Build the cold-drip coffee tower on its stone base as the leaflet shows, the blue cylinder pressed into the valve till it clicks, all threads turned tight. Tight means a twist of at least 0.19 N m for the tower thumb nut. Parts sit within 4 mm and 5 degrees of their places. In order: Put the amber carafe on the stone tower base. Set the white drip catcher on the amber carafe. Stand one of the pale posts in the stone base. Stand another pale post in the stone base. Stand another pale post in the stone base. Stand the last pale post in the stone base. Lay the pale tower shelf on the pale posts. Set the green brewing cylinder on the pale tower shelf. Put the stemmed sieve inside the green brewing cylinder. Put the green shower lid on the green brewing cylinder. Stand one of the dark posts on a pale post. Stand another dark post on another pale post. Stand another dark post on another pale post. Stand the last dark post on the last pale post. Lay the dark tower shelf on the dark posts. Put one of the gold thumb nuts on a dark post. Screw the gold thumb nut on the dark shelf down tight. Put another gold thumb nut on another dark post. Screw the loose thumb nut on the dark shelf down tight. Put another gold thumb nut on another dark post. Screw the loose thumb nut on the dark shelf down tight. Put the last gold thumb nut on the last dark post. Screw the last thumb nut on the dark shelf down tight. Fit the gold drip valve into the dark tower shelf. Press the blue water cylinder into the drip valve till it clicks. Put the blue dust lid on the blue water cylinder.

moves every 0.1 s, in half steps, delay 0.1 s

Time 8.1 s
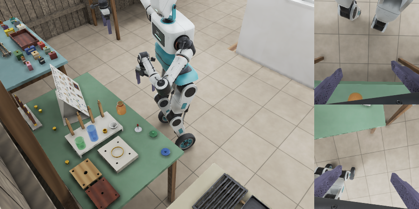C546 R397744694500600500459500591128e451677747 L471810599500600500580500439128e502750531

B564500500
B561500500
B555500499
B548500499
B539500500
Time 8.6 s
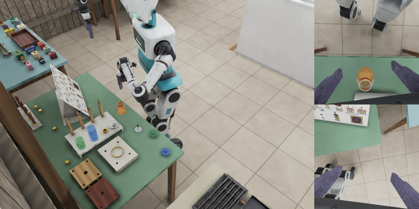C546 R366744680500600500459500591128e420677733 L440810585500600500579500439128e470750517

B530500500
B519500500
B509500500
B502500507
B499500520
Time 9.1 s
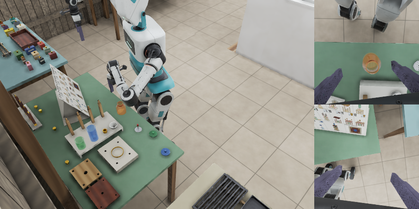C546 R353744674500600500459500591128e406677727 L426810579500600500579500439128e458750511

B499500527
B500500522
R500500500
hold
hold
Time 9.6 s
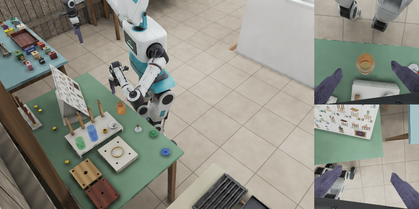C546 R351744666500600500453500588128e401677722 L431810575500600500583500445128e465750509

hold
hold
L498522498500516500483
L498542498500532500470
L498546496500534500500
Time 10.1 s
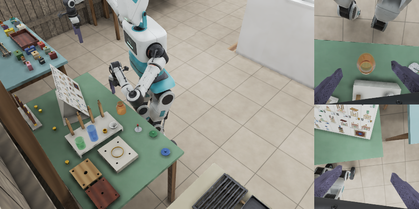C546 R351744666500600500453500588128e401677723 L430812575500600500580500441128e465751510

L498538496500530500500
L500522498500518500500
hold
hold
L500500500
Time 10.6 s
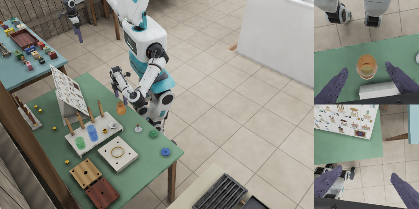C546 R351744666500600500453500588128e401677723 L430820575500600500566500425098e467753510

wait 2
L498518500
L498540500
L500556500
L500564500
L498566502
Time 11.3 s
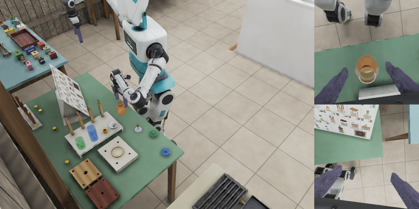C546 R351744666500600500453500588128e401677723 L430829575501600500566499425098e469758511

L498564500
L500552500
L500538500502500502460
L500518500500500502460
L500506500500500500460
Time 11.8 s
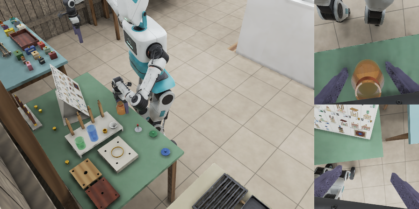C546 R351744666500600500453500588128e401677723 L429843575500600500566500425098e470763513

L500500500500500500460
L500500500500500500460
L500500500500500500490
L500494500500500500490
L500472500500500500490
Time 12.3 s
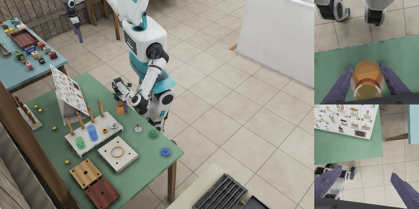C546 R351744666500600500453500588128e401677723 L429843575500600500566500425070e470763513

L500444498500498500500
L501416488500494500500
L500404472500490500500
L501432434500480500500
L504470398500468500500
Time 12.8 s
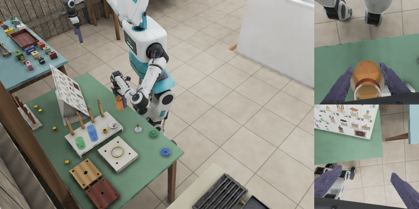C546 R351744666500600499453500588128e401677723 L430824567499600500572500431070e474753506

L505492380500462498500
L504498376500462500500
L504498376498462500500
L506500376498462500500
L505500378498462500500
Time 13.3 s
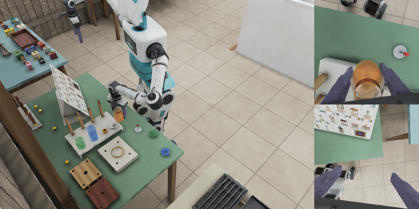C546 R351744666500600499453500588128e401678723 L431823537500600501591500458070e493746499

L505500378498462500500
L503498378498462500500
L503498378498462502500e526478496
L506500376498462500500
L505502378498464500500
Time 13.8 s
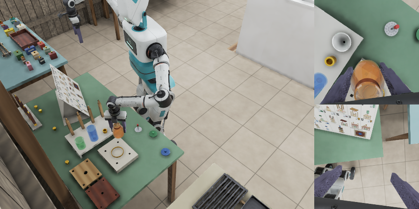C546 R351744666500600499453500588128e401678723 L432823503500600500600500493070e505740497

L503512388498466502500
L504526402498468502500
L503538438498480500500
L500542476498492500500
L498526496
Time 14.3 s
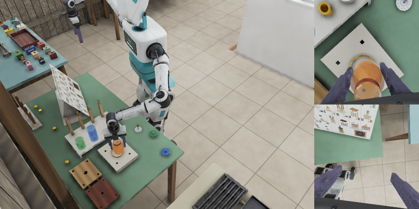C546 R351744666500600500453500588128e401678723 L433829479500600501598500520070e504741497

hold
hold
L500498500500500498500
L500498498
L498502500
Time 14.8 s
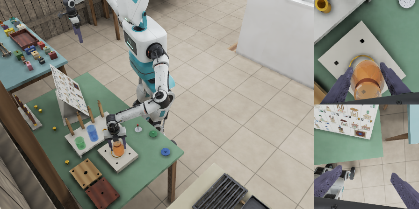C546 R351744666500600500453500588128e401678723 L433831479500600500598500520070e503742498

L500506500
L500510500
L500512500
hold
hold
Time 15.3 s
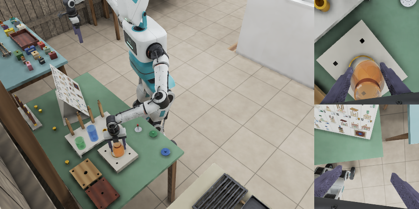C546 R351744666500600500453500588128e401678723 L433833479500600500598500520070e502743498

hold
L500502500502500500516
hold
hold
hold
hold
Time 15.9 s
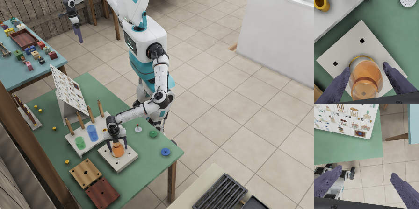C546 R351744666500600500453500588128e401678723 L433834478500600501598499520086e502743498

hold
L500488500
L500466502
L497442508500504500500
L497428518500508500500
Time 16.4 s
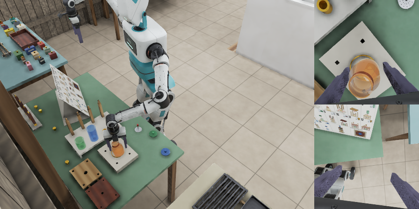C546 R351744666500600500453500588128e401678723 L433829479500600501598500519086e502742498

L491436541500518500497
L484458573500532500500e498486498
L479486593500540498500e488494499
L476512602500544498500
L476526604502546500500
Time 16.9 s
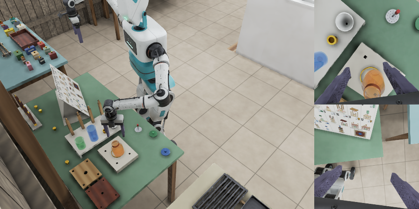C546 R351744666500600500453500588128e401677723 L429817496501600499600499493082e504738497

L478530605502546500496
L478530603502544500494
L478530599502542500500
L480524583500536502500
L487516559500526502500
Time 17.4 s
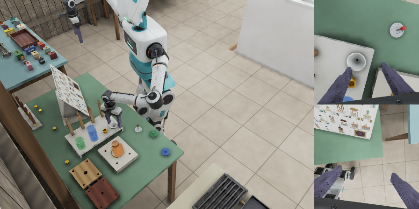C546 R351744666500600500453500588128e401677723 L423825524501600500588499453077e493744499

L493510534502516500500
L497504514
hold
hold
L500516500e496498500
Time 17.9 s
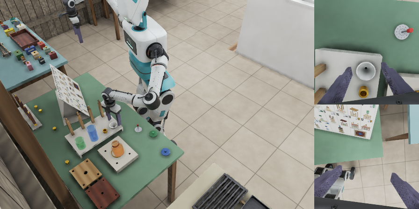C546 R351744666500600500453500588128e401677723 L421827530500600500583500444077e489747500

L498532502
L498536502
L500532500500500500460
L500518498498500502460
L500506500500500502460
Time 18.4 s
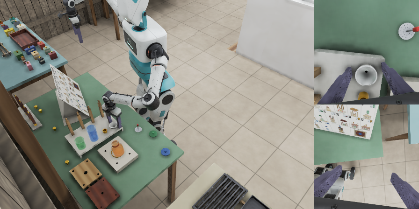C546 R351744666500600500453500588128e401677723 L421835530500600500583500445077e488749501

hold
L500500500500498500460
L502500498500498498490
L502496498500500498490
L502478498498500500490
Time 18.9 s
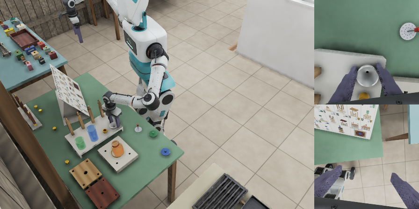C546 R351744666500600500453500588128e401677723 L421835531500600501583500445051e488749501

L500454498
L502428494500498500500
L503414484502496500500
L512428447500484498500
L521454411500474498500
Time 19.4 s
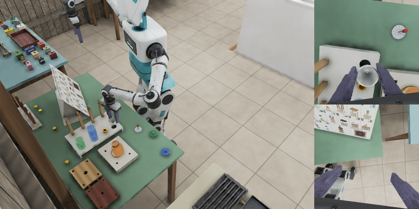C546 R351744666500600499453500588128e401677723 L422819527499600500585501448051e490743499

L524468392502468500500
L525470386500468500500
L525470388498468500500
L527470390498468500500
L526472392498468500500
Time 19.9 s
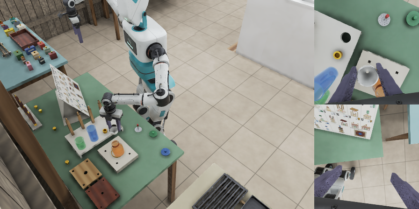C546 R351744666500600499453500588128e401677723 L430808495500600500598500478051e505736496

L524480402500472500500e514484499
L515502433498480500500e502488498
L507522466498490500500e498502500
L501520488
hold
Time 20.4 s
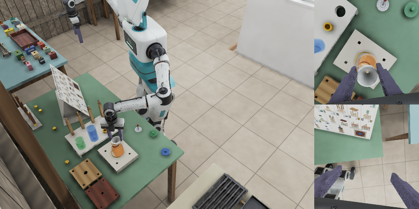C546 R351744666500600500453500588128e401678723 L433809479500600500600500494051e506734496

hold
hold
L500504502
L500506502
L500512502
L500520502500500500500
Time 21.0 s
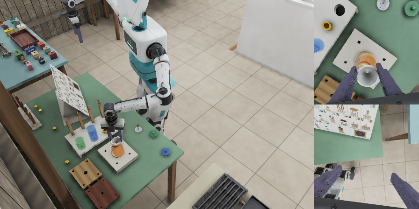C546 R351744666500600499453500588128e401677723 L433809479500600499600500494051e506735496

hold
L500520502
hold
hold
L500508502
L500498502
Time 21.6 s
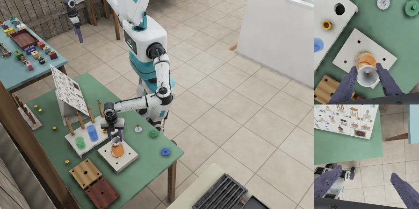C546 R351744666500600499453500588128e401677723 L433809479500600498600500494051e506735496

L500496502
hold
hold
hold
L500498502494500500500
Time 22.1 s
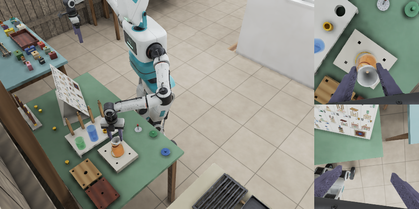C546 R351744666500600500453500588128e401677723 L433809479500600500600500494051e506735496

L502494506488500501500
L502492506486500501500
L502494506488500501500
L500496506490500501500
L500496506490500501500
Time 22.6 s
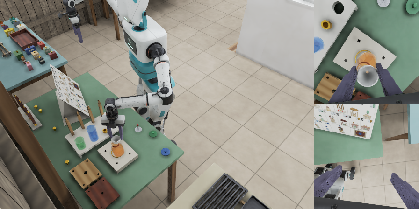C546 R351744666500600500453500588128e401677723 L433807481499599488600501494051e509734496

hold
L500500502498500500500
L500500500
hold
L500500500
L500506500
L502512500
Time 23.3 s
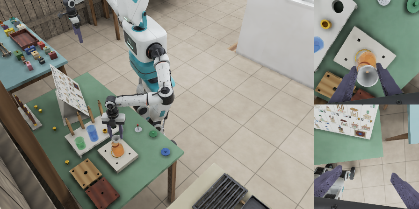C546 R351744666500600500453500588128e401677723 L433807481498599485600501494051e509734496

L502514500
L500512500498500498500
L500508500
L500502500500500500500
hold
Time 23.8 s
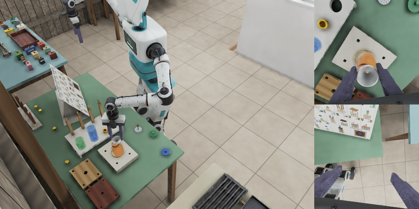C546 R351744666500600499453500588128e401677723 L433810482499599485600500494051e508735496

hold
L500478500
L500458504
L492460525502500500500
L484482551506500498500
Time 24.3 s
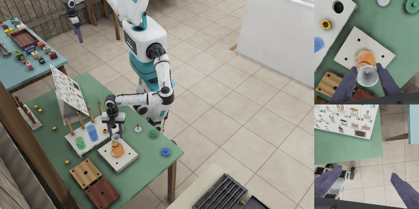C546 R351744666500600500453500588128e401677723 L433804482499599485600500494051e509733496

L478516573508500499500
L475546586508500501500
L473560592508500501500e466520501
L473560592510500501500
L473558592510500501500
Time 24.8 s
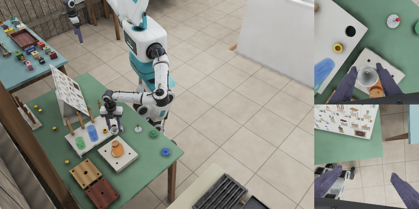C546 R351744666500600500453500588128e401677723 L427813504499600492600500494051e502737497

L473558592508500501500
L475556588508500501500
L478550581508500501500
L483538561506500500500
L487526541504500500500
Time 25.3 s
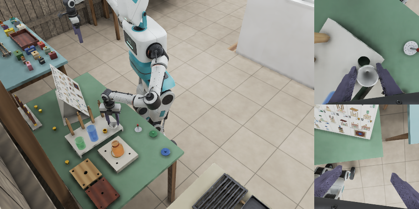C546 R351744666500600500453500588128e401678723 L420828527499600499600501494051e490746499

L492512519
hold
hold
hold
hold
L502512500
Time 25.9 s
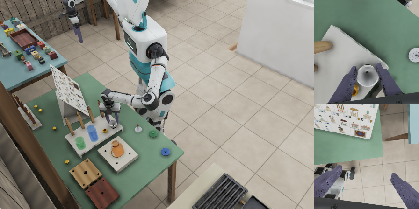C546 R351744666500600500453500588128e401678723 L419830531499600501600501494051e487749501

L502522500502500500500
L502524500
L500520500
L500512500
L500504500500500500521
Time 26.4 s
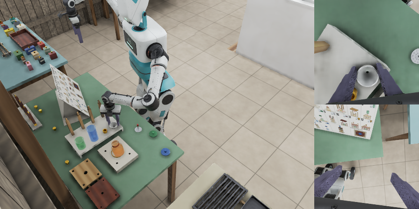C546 R351744666500600500453500588128e401678723 L419835531499600502600501494051e487751501

hold
L500502500500500500500
hold
L500496500
L500474494500498500500
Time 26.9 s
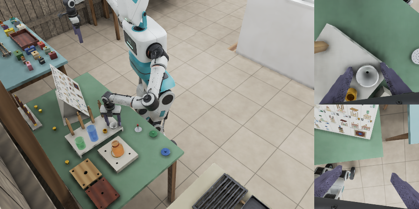C546 R351744666500600500453500588128e401678723 L419835531499600501600501494072e487751502

L503450482498492498506
L514444447498478496500
L521446411496464494506
L526454392495456492500e531464486
L529458386493454491506e531464488
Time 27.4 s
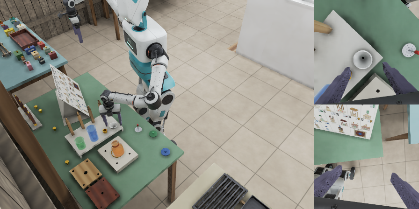C546 R351744666500600499453500588128e401678723 L422824520502600500599498510084e492745499

L529460384492454493500
L529460386492454493506
L527462388490456493500
L524464394490458493500
L520472417492468495500
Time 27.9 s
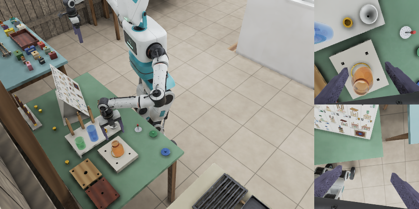C546 R351744666500600499453500588128e401677723 L430813489509599496586494551096e498738497

L514482447492478497500
L508492473
L501498492498498498503
L498500500
hold
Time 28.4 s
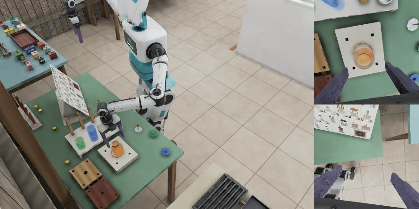C546 R351744666500600499453500588128e401677723 L433808476513599494575494566096e497737497

L500500500
hold
hold
L500528500
L500558500
L500578500
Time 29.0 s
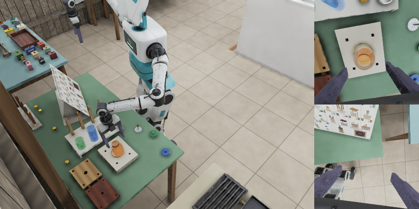C546 R351744666500600499453500588128e401677723 L433812476514599494575494566099e496739497

L498584500500500502500
L498574500e490520505
L500556498
L500530498
hold
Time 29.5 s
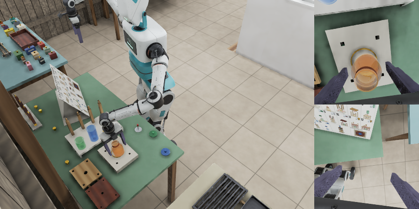C546 R351744666500600500453500588128e401677723 L433830476513599494575494566099e494744498

hold
L500500500500500500460
L500500500500500500460
L500500502500500500460
hold
L500500500500500500460
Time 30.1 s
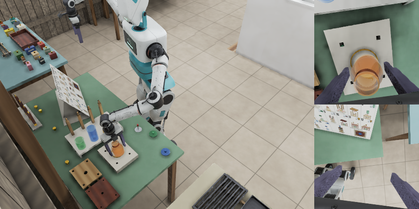C546 R351744666500600500453500588128e401677723 L433831476513599494575495566080e494744498

L500500500500500500490
L500498500500500500490
L496488502504500506490
L492478503505500512500
L490486503507500517500
L490498503509500519500
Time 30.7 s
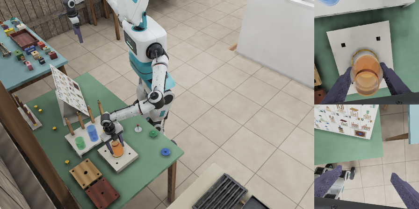C546 R351744666500600500453500588128e401677723 L431829476507600496575498566070e498743498

L494504502507500513500
hold
hold
hold
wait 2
L502502500
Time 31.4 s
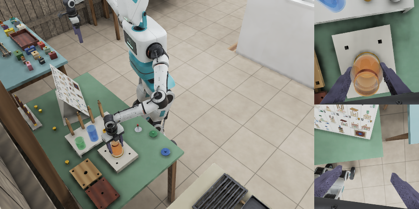C546 R351744666500600500453500588128e401677723 L430829476500600500575500566070e500743498

L502506500
L502510500
L500512500
L500512500
L500510502
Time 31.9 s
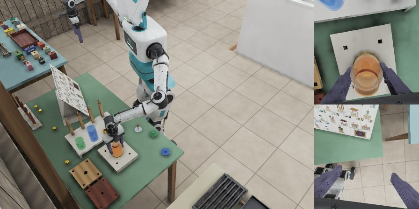C546 R351744666500600500453500588128e401677723 L431832476500600500575500566070e500744498

hold
hold
L500504500500500498516
hold
hold
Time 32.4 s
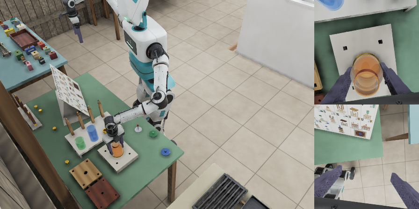C546 R351744666500600499453500588128e401677723 L431832477500600500575500566070e500744498

hold
hold
hold
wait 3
L500500500
L500494500
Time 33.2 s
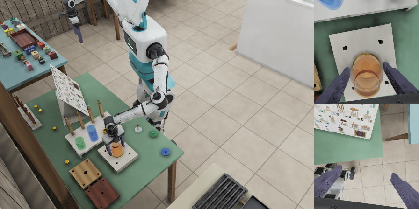C546 R351744666500600500453500588128e401677723 L431833477500600500575500566086e499744498

L500474500
L500450500
L500428500
L500416500
L498410506500504500500
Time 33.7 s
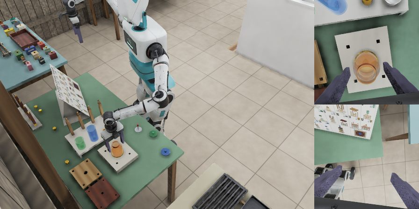C546 R351744666500600500453500588128e401677723 L431821477500600500575500566086e502741497

L497418516500512500497
L488464551500526500500
L481516587500540498500e492500499
L476540604500546498500
L474542606502544500495
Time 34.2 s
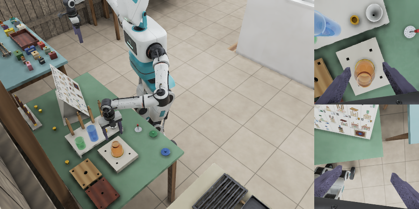C546 R351744666500600500453500588128e401678723 L428811490500600499588501547083e503737496

L476544606502544500500
L476544604502544500500
L478542603502542500500
L479538595500540500500
L484530571500532500500
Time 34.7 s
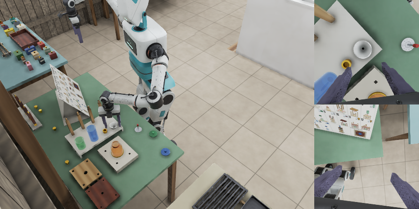C546 R351744666500600500453500588128e401678723 L421823519500600499600500507078e494743498

L488518547502520500497
L494508524502508500500
hold
L500502500500500500500
hold
